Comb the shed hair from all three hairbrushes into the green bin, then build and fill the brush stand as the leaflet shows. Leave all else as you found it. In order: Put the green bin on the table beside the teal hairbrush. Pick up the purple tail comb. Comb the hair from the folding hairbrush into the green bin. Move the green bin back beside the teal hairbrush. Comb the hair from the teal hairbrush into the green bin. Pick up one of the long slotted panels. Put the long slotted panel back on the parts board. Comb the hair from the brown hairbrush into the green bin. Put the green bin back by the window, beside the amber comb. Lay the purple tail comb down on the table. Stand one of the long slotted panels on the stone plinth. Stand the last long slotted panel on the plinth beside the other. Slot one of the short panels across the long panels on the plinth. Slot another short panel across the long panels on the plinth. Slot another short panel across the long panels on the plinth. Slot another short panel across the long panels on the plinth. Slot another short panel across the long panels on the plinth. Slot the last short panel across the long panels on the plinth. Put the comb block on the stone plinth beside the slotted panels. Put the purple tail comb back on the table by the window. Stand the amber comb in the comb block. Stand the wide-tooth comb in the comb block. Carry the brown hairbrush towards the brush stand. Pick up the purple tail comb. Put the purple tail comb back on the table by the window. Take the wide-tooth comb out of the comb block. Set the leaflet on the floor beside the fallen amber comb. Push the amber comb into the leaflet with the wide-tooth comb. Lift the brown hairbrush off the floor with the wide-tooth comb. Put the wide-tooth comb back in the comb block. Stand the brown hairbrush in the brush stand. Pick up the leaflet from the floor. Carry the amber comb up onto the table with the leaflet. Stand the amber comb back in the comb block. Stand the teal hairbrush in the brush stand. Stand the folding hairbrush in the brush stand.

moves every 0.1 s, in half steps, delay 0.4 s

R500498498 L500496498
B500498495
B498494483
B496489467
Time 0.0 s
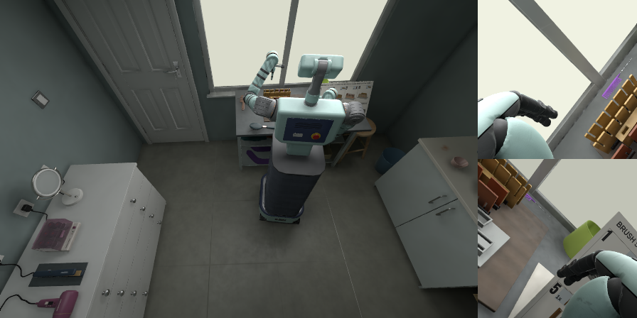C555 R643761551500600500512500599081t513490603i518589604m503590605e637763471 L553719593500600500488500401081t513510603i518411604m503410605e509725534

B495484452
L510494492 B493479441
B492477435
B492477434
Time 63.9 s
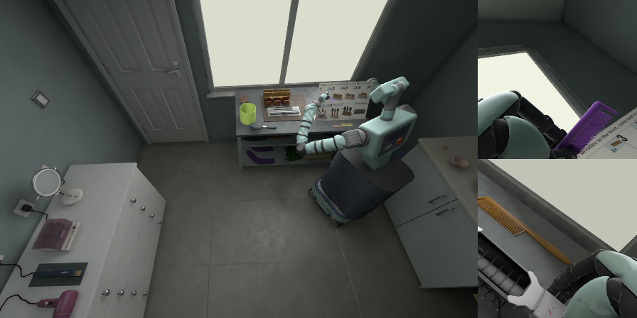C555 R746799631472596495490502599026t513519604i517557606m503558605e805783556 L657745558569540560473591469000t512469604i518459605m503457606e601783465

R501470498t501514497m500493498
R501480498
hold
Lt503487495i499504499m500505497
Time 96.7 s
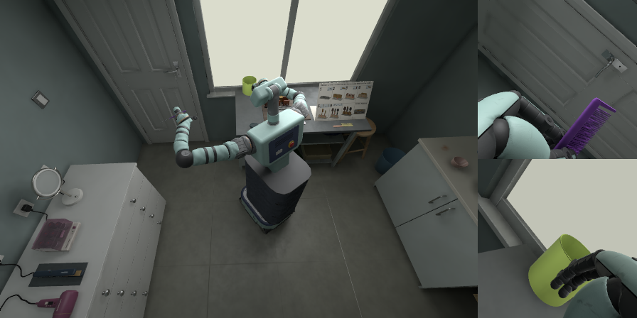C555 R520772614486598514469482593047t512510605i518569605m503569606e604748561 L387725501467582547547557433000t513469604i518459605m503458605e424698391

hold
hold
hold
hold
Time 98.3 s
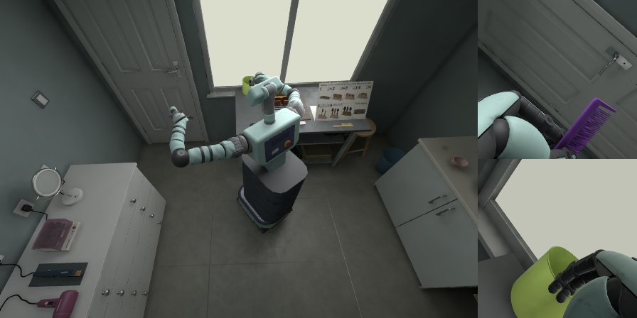C555 R517766630490598515469483593033t513516605i518562605m503561606e593743565 L383725502467582547547557433000t513469604i518459605m503458605e420699392

R503518517504500498500
R501516506
R501508498
hold
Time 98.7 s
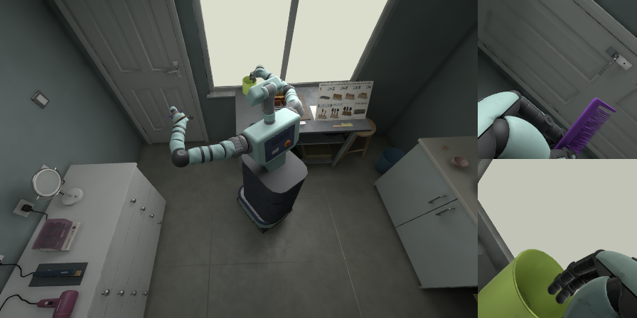C555 R519765645494599515468484593031t513517605i518561605m504561606e584739568 L383725502467582547547557433000t513469604i518459605m503458605e420699392

hold
hold
hold
hold
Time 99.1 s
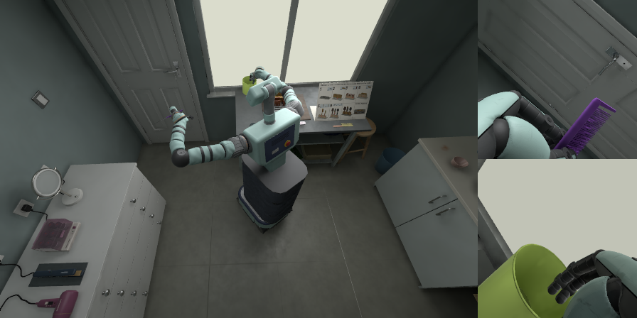C555 R519768648495598517468483593030t513518605i518561605m504560606e583740568 L383725502467582547547557433000t513469604i518459605m503458605e420698392

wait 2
R500504500499500502500
R499512502
R499522502
R499528504
R499530504
R499526502
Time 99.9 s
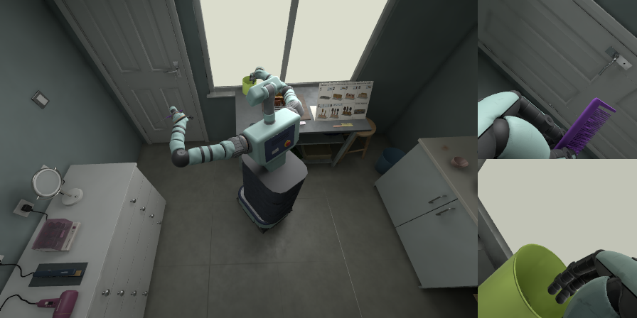C555 R519769648494598516468483593030t513518605i518561605m504560606e582740568 L383725502467582547547557433000t513469604i518459605m503458605e420698392

R502518501
R502510501
R501504498
hold
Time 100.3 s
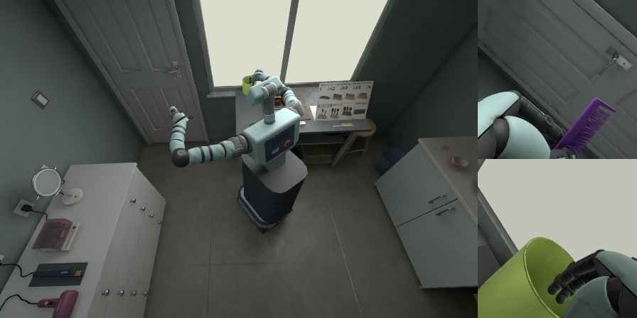C555 R518776649494599516468483593030t513518605i518561605m504560606e580742567 L383725502467582547547557433000t513469604i518459605m503458605e420698392

Lt502488496
hold
Rt500503500i500497500m500496500
Rt500505500i500495500m500494500
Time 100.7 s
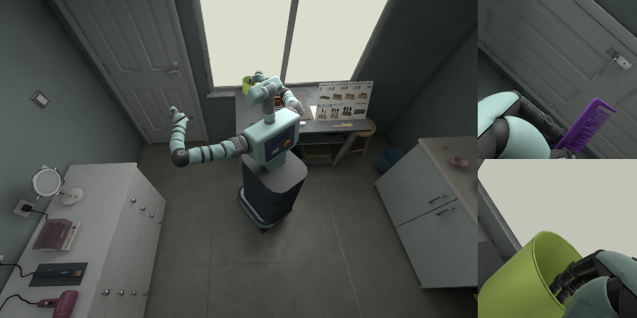C555 R518779649494598516468483593030t513518605i518561605m504560606e580743567 L383725502467582547547557433000t513469604i518459605m503458605e420698392

Rt500505500i500495500m500494500
Rt500505500i500495500m500494500
Rt500505500i500495500m500494500
Rt500505500i500495500m500494500
Rt500505500i500495500m500494500
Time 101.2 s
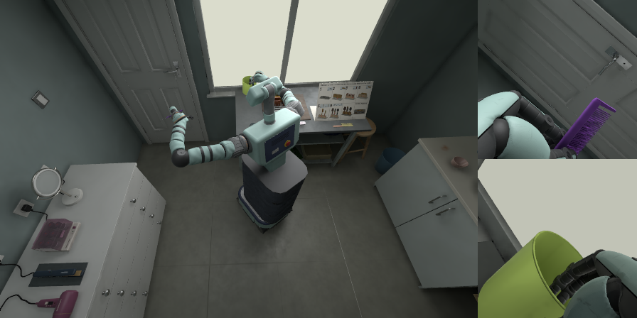C555 R518779649494598516468483593023t513521605i518557605m504556606e580743567 L383725502467582547547557433000t513469604i518459605m503458605e420698392

Rt500505500i500495500m500494500
Rt500505500i500494500m500494500
Rt500505500i500494500m500495499
Ri500494500m500498499
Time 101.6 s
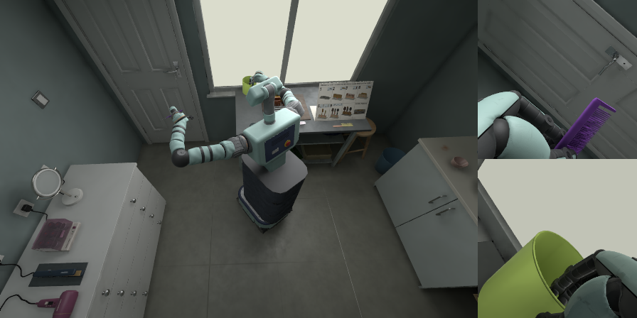C555 R518779649494598516468483593011t513527605i518552605m504549606e580743567 L383725502467582547547557433000t513469604i518459605m503458605e420698392

Rt500507497i500496498m500496498
Rt501515494i499492496m500494497
Rt502521491i499489494m501492496
Rt502519491
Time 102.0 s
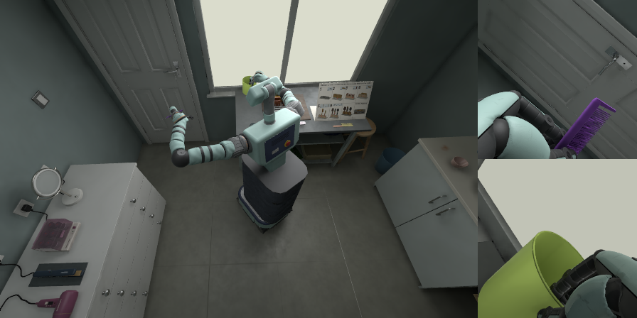C555 R518779649494598516468483593001t513531605i518545606m503544606e580743567 L383725502467582547547557433000t513469604i518459605m503458605e420698392

Rt502519492i499489495m501491496
Rt501513495i499492496m500493496
hold
hold
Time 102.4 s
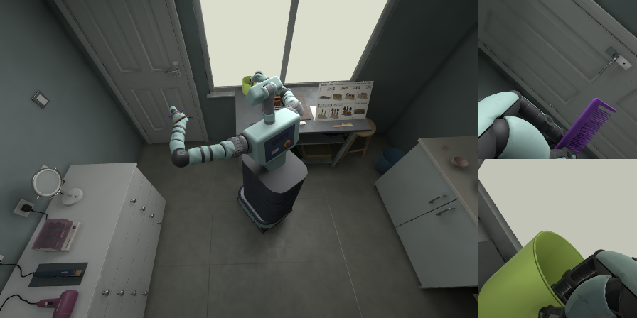C555 R518779649494599516468483593000t513533604i518544605m504544606e580743567 L383725502467582547547557433000t513469604i518459605m503458605e420698392

Ri499492497
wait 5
R501492498
R501484498
R501472498
R501462498
R504456498
R504454498t501515494i499490496m500492496
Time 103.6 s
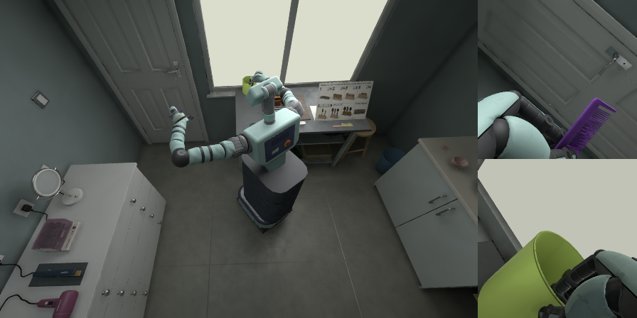C555 R518779649494599516468483593000t513533604i518544605m504544606e580743567 L383725502467582547547557433000t513469604i518459605m503458605e420698392

R502462497t502517493i499489495
R501472498t502519492i499488494m500491495
R501484498
hold
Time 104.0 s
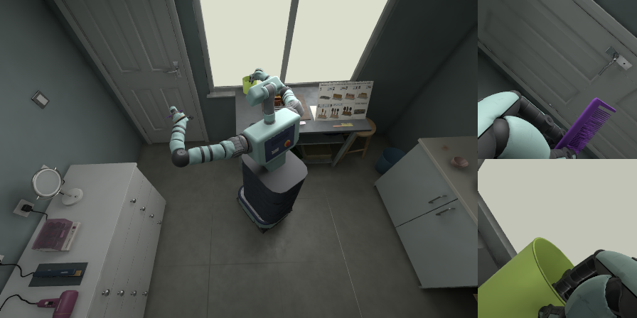C555 R518772650494599516468483593000t513533604i518545605m504544606e580741567 L383725502467582547547557433000t513469604i518459605m503458605e420698392

Ri497489495
hold
hold
hold
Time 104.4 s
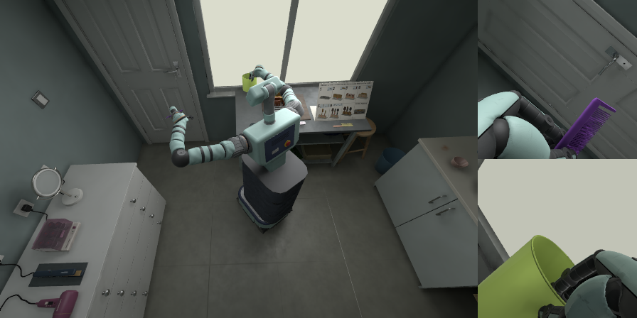C555 R518766650494599516468483593000t514533604i520544605m505544606e580738568 L383725502467582547547557433000t513469604i518459605m503458605e420698392

hold
R503492485499494502500
R504488469499488502500
R505482448496482502500
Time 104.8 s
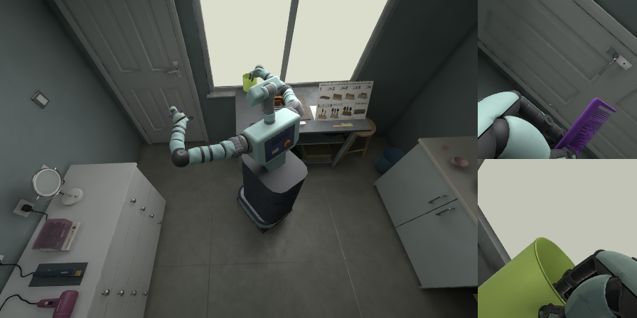C555 R518766649494599516468483593000t514533604i517545605m505544606e580739568 L383725502467582547547557433000t513469604i518459605m503458605e420698392

R507478428493474503500e555500496
R510472413491466503500
R509470403488462504500
R508470397488462504500
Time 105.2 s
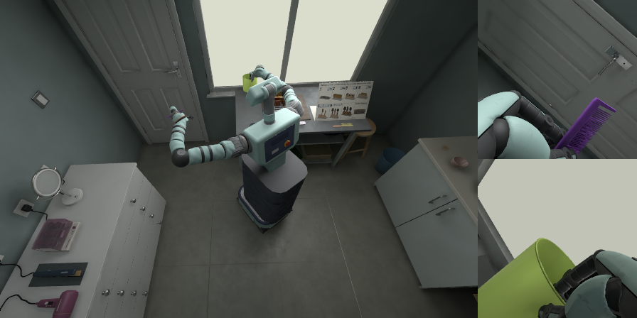C555 R518766646493599515464483592000t514534604i517545605m505543606e583739568 L383725502467582547547557433000t513469604i518459605m503458605e420698392

R506470396487462506500
R507470399487460506500
R506474401489458505500
R501486405494458506500
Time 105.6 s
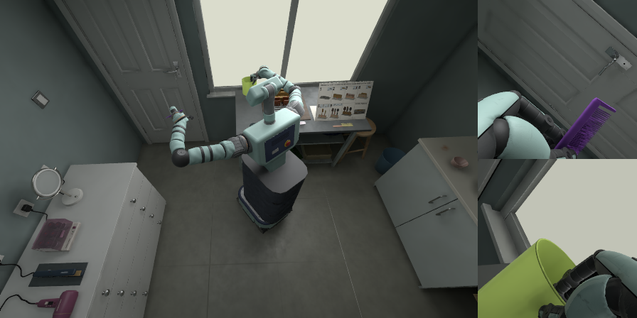C555 R519761628488599508444487582000t514534604i517545605m505543606e597739566 L383725502467582547547557433000t513469604i518459605m503458605e420698392

R495498410498458506500
R490514417504456508500
R490528421509456508500
R495530420511460505500
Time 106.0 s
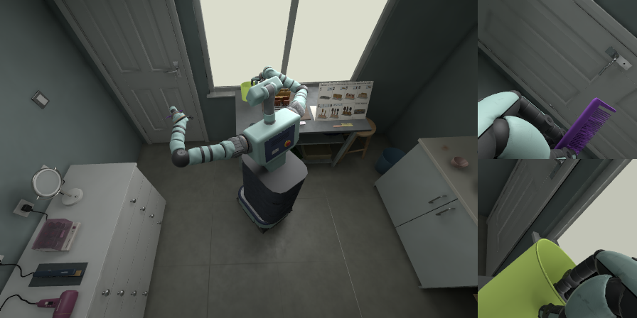C555 R520755606484599497423490563000t514534604i517545605m505543605e609736563 L383725502467582547547557433000t513469604i518459605m503458605e420699392

R505528420513466502500t500518492i499487494m499491495e517534478
R514530425513476499500
R517532437511484498500
R516538458507490497500i503486493m502493496
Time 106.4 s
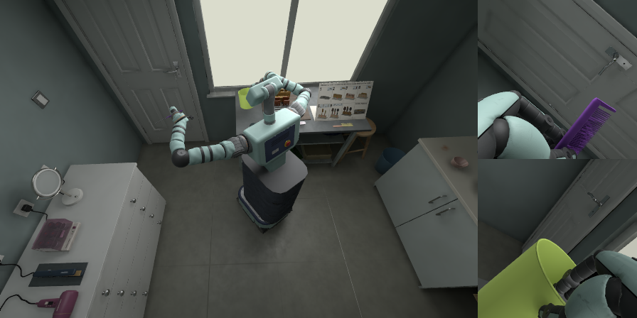C555 R518759588481598495408484535000t514534604i517545605m505543605e614741559 L383725502467582547547557433000t513469604i518459605m503458605e420699392

R511542476503494499500
R505542489
R501538496
R501528498
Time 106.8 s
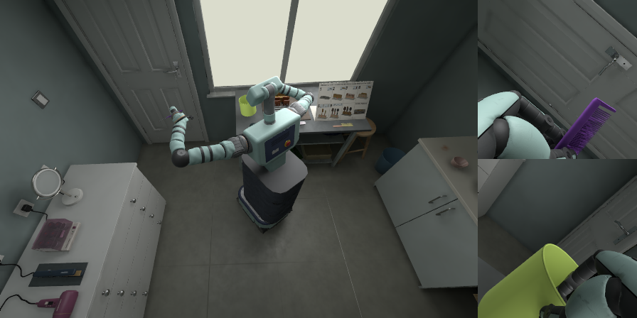C555 R520766572482598501403482516000t513534604i514545605m501542605e620747554 L383725501467582547547557433000t513469604i518459605m503458605e420699392

R502518497
R502510497t500517493
R503504499
R502500501
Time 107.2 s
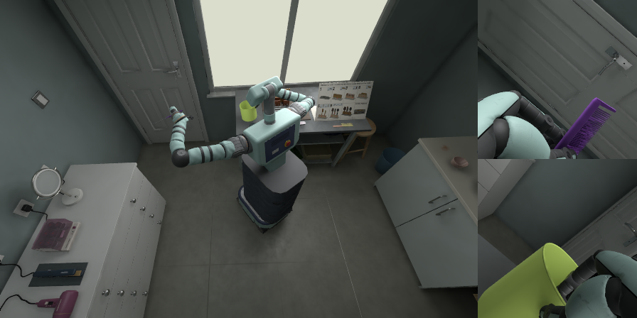C555 R521775569482598502402482513000t513534604i514545605m502542605e621752550 L383725502467582547547557433000t513469604i518459605m503458605e419699392

hold
R501498498t499518492
hold
Rt499514495i503488496m501495498
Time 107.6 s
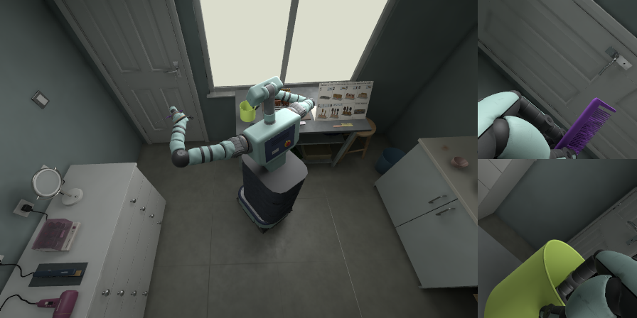C555 R521779569482598502403482513000t513533604i514545604m503542605e622754549 L383725501467582547547557433000t513469604i518459605m503458605e419699392

Rt500505499i501496499m500498500
Rt500499500i499500500m500501500
Ri498501499m500501499
Rt500499499i499502499m500502499
Rt500498499i499503499m500502499
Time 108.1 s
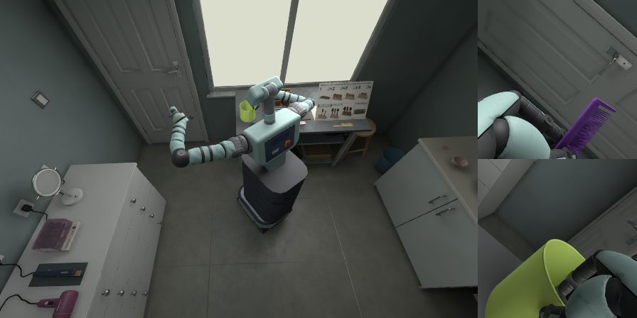C555 R521779569482598502402482513000t513533604i515545605m503542605e621754549 L383725502467582547547557433000t513469604i518459605m503458605e419699392

Rt500494500i499506500m500507500
Rt500488500i500512501m500514500
Rt500484500i502516501m501515500
Rt500482501i502519501m501516501
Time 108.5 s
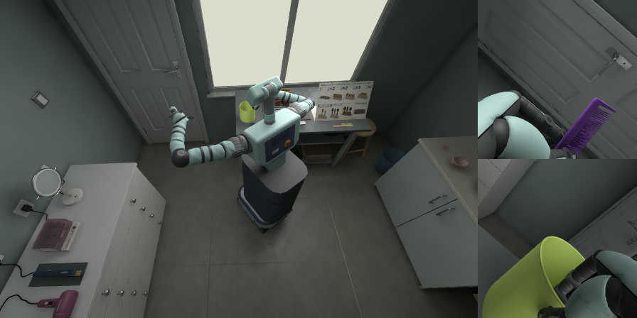C555 R521779569482598502402482513002t513531604i515546604m502544605e621754549 L383725501467582547547557433000t513469604i518459605m503458605e419699392

Rt500482500i503519500m501519500
Rt500482500i502519500m500520500
Rt500482499i502517499m500520500
Rt500486499i501512499m500515500
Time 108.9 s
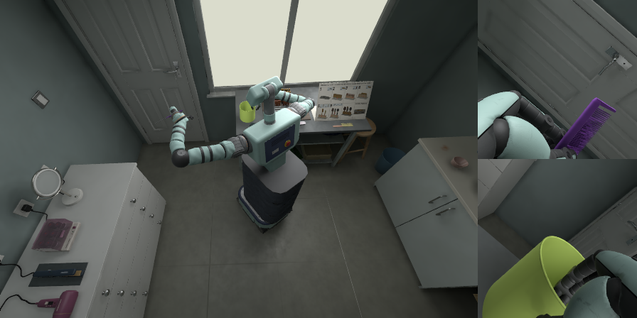C555 R521779569482598502402482513024t513521604i514558605m502556605e621754549 L383725501467582547547557433000t513469604i518459605m503458605e419699392

hold
hold
hold
hold
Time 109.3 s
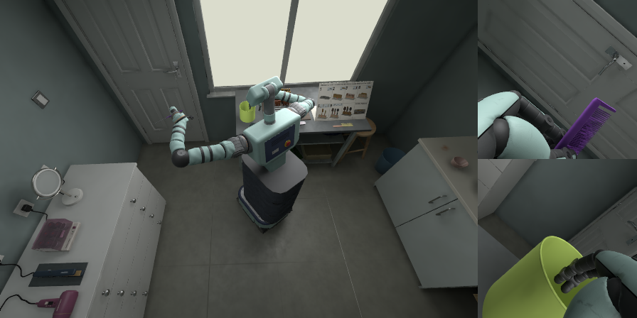C555 R521779569482598502402482513070t513499605i517582605m503580605e621754549 L383725501467582547547557433000t513469604i518459605m503458605e419699392

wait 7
R503492499
R504482498
R506468499e499488509
R506456499e499480512
R507450497e500470514
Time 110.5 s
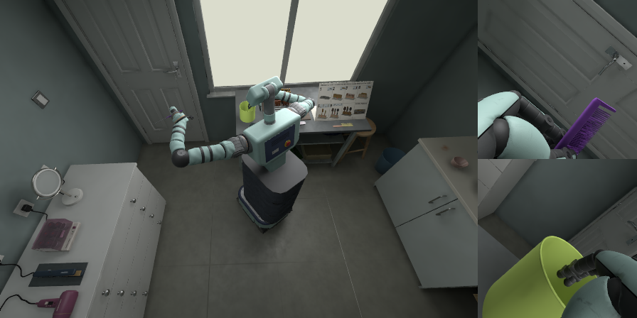C555 R521779569482598502403482513081t513490604i518588604m503588605e621754549 L383725501467582547547557433000t513469604i518459605m503458605e419699392

R507446497e503464514
R504454498e498470513
R504466498e496480509
R503480499
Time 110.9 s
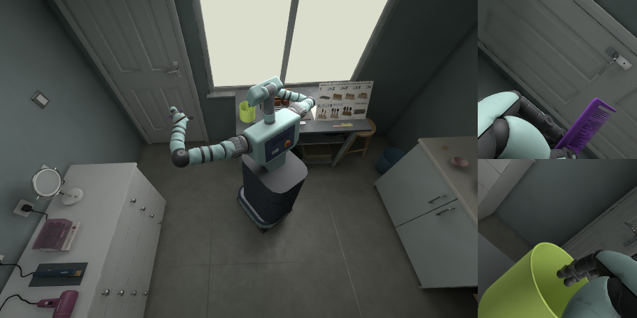C555 R522773569482598502402482513081t513490604i518588605m503588605e622751550 L383725502467582547547557433000t513469604i518459605m503458605e420699392

hold
hold
hold
R502492497e501486503 L502492497
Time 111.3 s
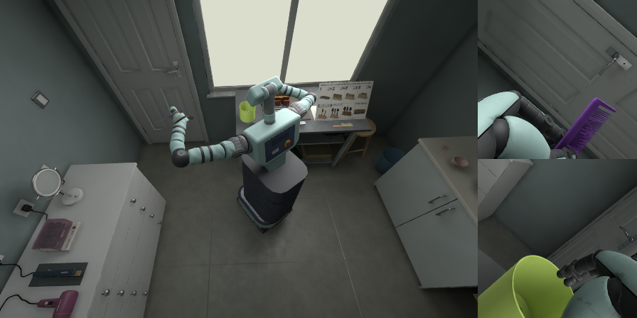C555 R523764569482598502402482513081t513490604i518588605m503588605e623744553 L383725501467582547547557433000t513469604i518459605m503458605e419699392

R502478497e507452504 L503478495e496502499
R502460497e508426503 L504460493502500501500e493500496
R502448497e506418499 L504448493e492498497
R504444498e504420498 L502444494e490496501
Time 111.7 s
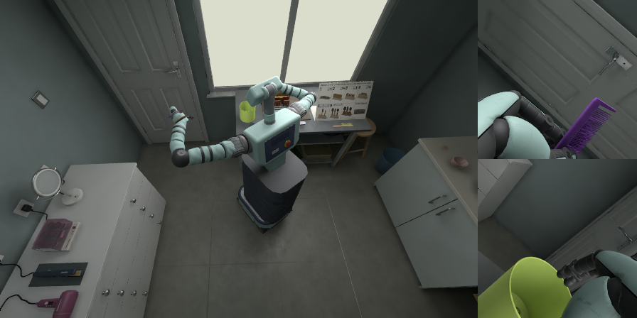C555 R523763569482598502402482513081t513490604i518588605m503588605e623744553 L383725502467582547547557433000t513469604i518459605m503458605e420699392

R503452499e502434497 L501452496e491496506
R500458500e499446497 L500458500e494494506
R500462500e498454496 L501462503e496490507
R502458501e498450496 L502460501e496486507
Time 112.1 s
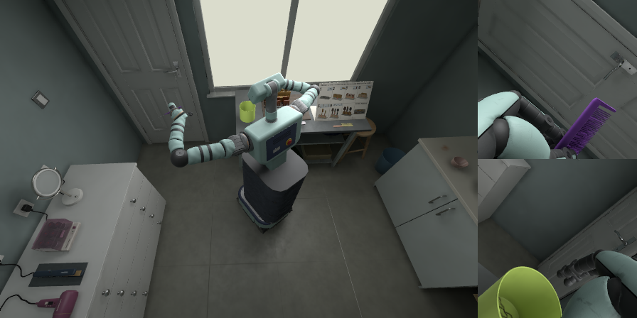C555 R523754569482598502402482513081t513490604i518588605m503588605e624729553 L383715501466581547547558433000t513469604i518459605m503458605e419697391

R503460499e498448496 L501460498e497486505
R501468498e498454496 L501468498e497488508
R501482498e497466498 L500482500e497496508
Re498486499 L500496500498500499500e500504507
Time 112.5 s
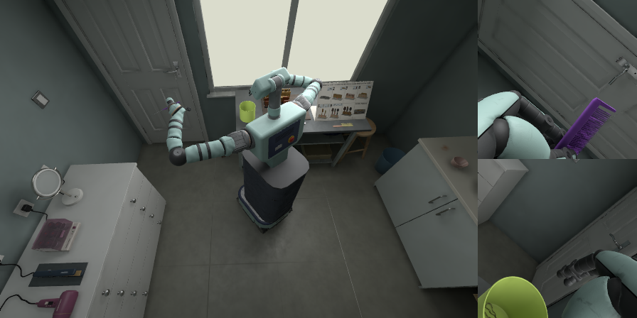C555 R523745569482598502402482513081t513490604i518588605m503588605e625716552 L383706501467582547547558433000t513469604i518459605m503458605e418694391

hold
hold
R502496501500500500500
hold
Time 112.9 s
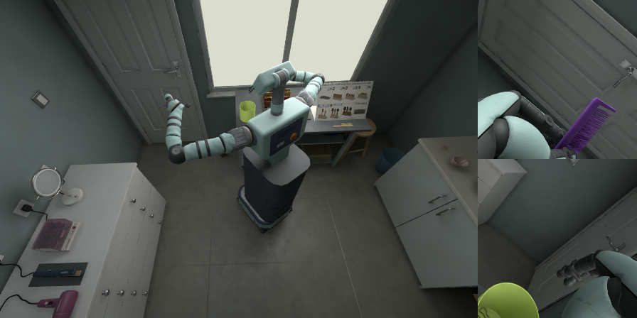C555 R523740569482598502402482513081t513490604i518588605m503588605e625706551 L383701501467582547547558433000t513469604i518459605m503458605e418691392

R503498495500502500500
R504506493498510499500
R507516493498518499500
R514530490498528499500
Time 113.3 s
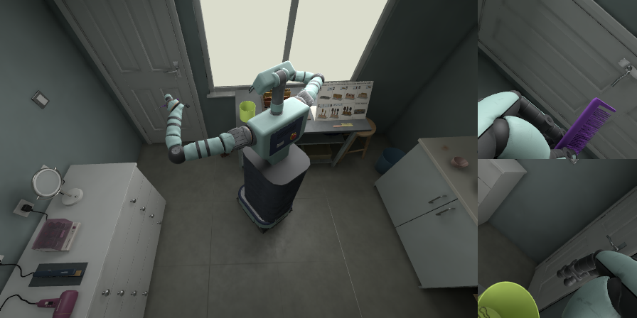C555 R523740569482598502402482513081t513490604i518588605m503588605e625706551 L383702502467582547547557433000t513469604i518459605m503458605e417692392

R517542485497538498500
R519548482495546497500
R521552483495550497500
R519554482497552498500
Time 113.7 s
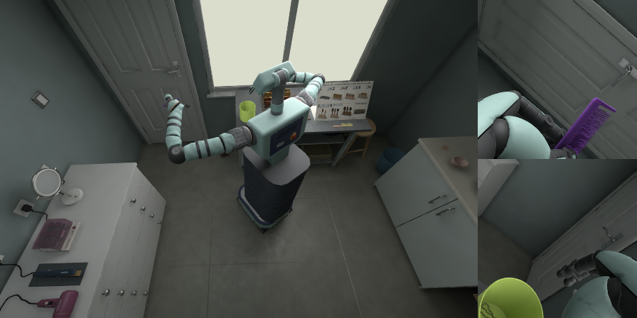C555 R524743568483599502404483523081t513490604i518588605m503588605e626706551 L383701501467582547547557433000t513469604i518459605m503458605e417692392

R519554482497552498500
R521554483495552497500
R521554483495552497500
R519554482495550497500
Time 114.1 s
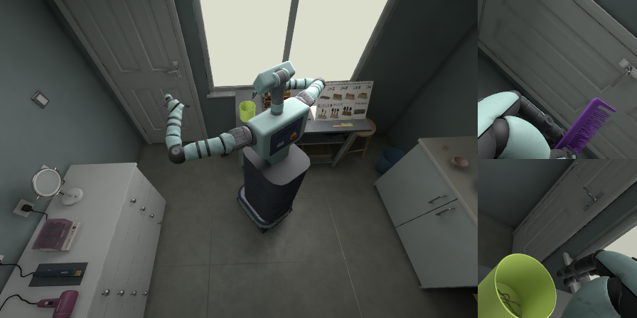C555 R528755565487599504418487555081t513490604i518588605m503588605e628712548 L383701501467582547547557433000t513469604i518459605m503458605e417692392

R519554482495550497500
R521556483495552497500
R519554479495550497500
R510546473495546497500
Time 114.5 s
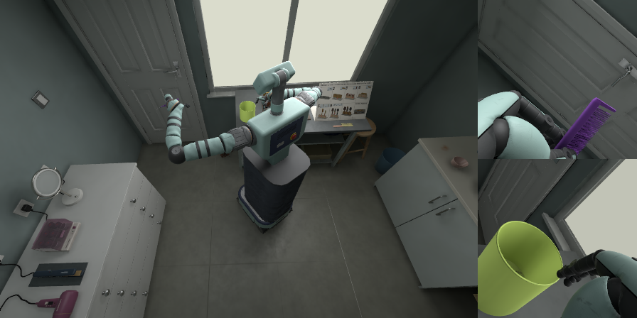C555 R532767561490599505445490583081t513490604i518588605m503588605e625726544 L383701501467582547547557433000t513469604i518459605m503458605e417692392

R500534464494538498500
R483518450494528501500
R471508442496520502500
R465504441495512504500e446552455
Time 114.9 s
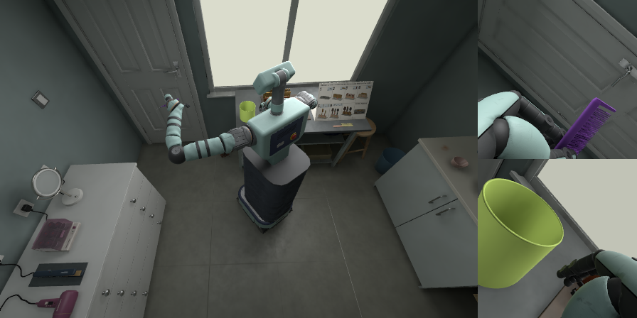C555 R536779557492600504480495598081t513490604i518588605m503588605e620741537 L383701501467582547547557433000t513469604i518459605m503458605e417692392

R466508449497506505500e458532470
R476518467
R488524482499500502500
R496522492
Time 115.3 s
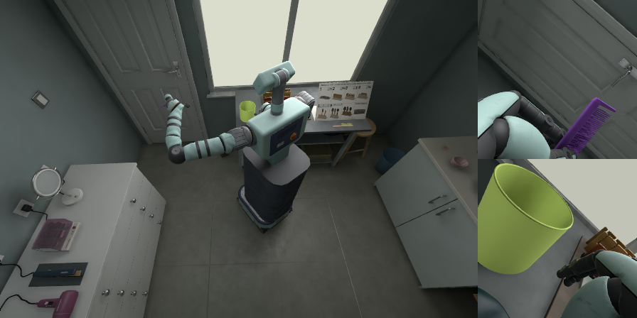C555 R531783547491600501500499600081t513490604i518588605m503588605e610756526 L383701501467582547547557433000t513469604i518459605m503458605e417692393

R499514497
R502504501
hold
R503498499
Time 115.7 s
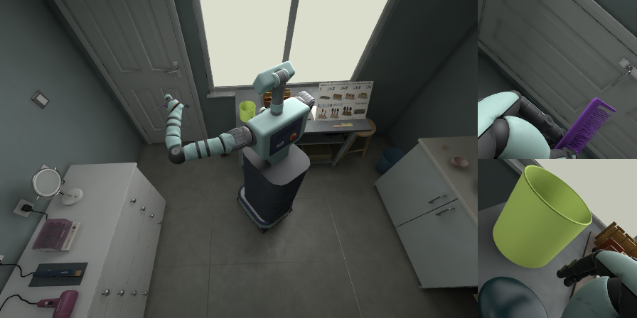C555 R526788540489599500502500600081t513490604i518588605m503588605e604761521 L383701501467582547547557433000t513469604i518459605m503458605e417692393

hold
R503500499
R500508500
R498518499
R497526501
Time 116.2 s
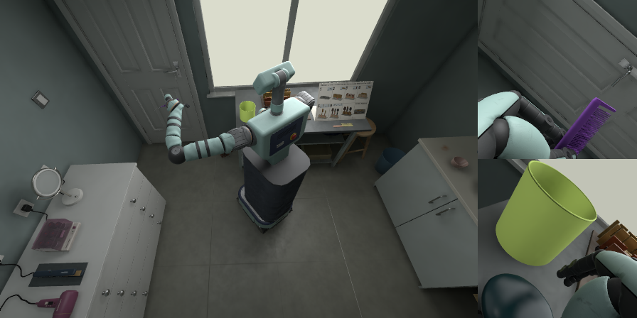C555 R526789540489599500501500600081t513490604i518588605m503588605e604761522 L383701501467582547547557433000t513469604i518459605m503458605e417692393

R497530501e498492513
R498530499
R500524500
R500516500
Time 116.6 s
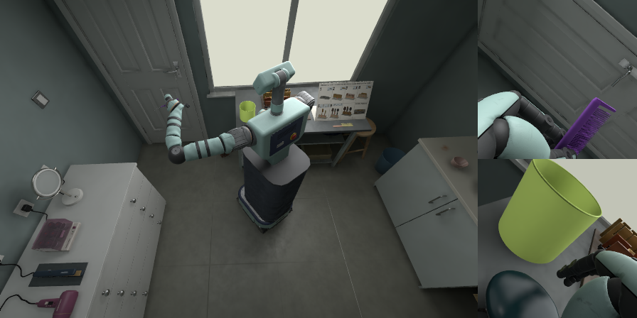C555 R526793540489599500501500600081t513490604i518588605m503588605e604760522 L383701501467582547547557433000t513469604i518459605m503458605e417692393

R501508498
hold
hold
hold
